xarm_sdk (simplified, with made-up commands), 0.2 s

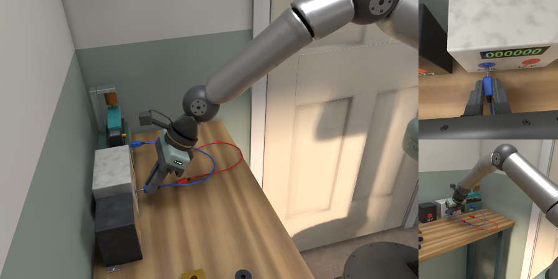R 811 -63 870, 58 1 -82, 1 -100 0, 13. Camera 798 536 1351, -17 -83 -54, -97 24 -5
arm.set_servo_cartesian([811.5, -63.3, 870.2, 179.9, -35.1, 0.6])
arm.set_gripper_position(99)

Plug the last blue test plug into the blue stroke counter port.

arm.set_servo_cartesian([824.7, -63.2, 870.3, 179.9, -35.2, 0.6])
arm.set_gripper_position(0)
